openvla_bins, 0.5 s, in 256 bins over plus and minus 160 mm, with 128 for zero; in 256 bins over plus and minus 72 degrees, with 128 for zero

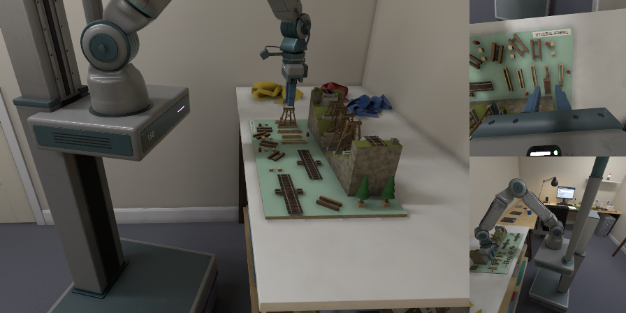R 176 -179 1051, 0 88 47, -3 -47 88, 29. Base. Camera 440, 0 -88 -47

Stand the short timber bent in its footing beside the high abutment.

129 138 133 128 128 128 66 128 128 128
